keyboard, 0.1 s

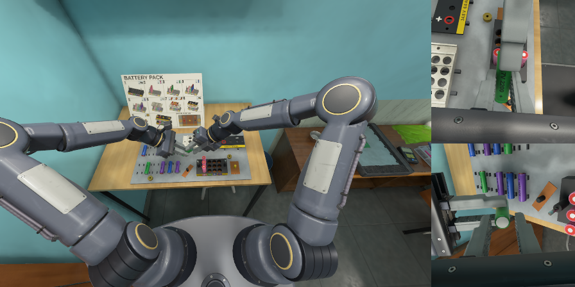R -100 574 383, -71 70 -3, 70 71 3, 29. L -129 595 386, 70 71 3, 4 0 -100, 17. Base. Camera 742, 0 81 59, 100 0 0

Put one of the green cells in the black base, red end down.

R> x29 L> x17
